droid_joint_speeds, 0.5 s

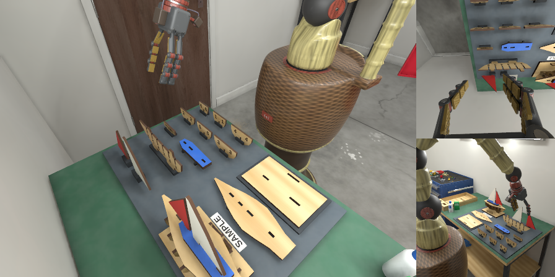R joints 17 -7 36 107 28 21 -47, 573 -111 1048, 45 4 -89, -11 99 -1, 88. Torso joints 235. Base. Camera 765 501 1361, -36 -63 -69, -85 52 -4

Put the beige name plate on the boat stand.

[0.00, -0.01, 0.00, -0.01, -0.01, 0.01, 0.00, 0.33, -0.090, 0.000, 0.000, 0.000]
